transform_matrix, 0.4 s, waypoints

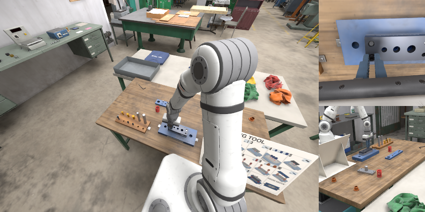R 342 260 82, -1 -1 -100, 11 -99 1, 10. Base. Camera -9 182 766, 56 26 -78, 42 -91 0
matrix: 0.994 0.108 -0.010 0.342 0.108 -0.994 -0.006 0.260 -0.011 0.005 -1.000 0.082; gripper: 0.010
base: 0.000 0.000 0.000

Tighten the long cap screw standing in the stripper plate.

matrix: 0.647 -0.762 -0.007 0.344 -0.762 -0.647 -0.009 0.260 0.002 0.011 -1.000 0.081; gripper: 0.000
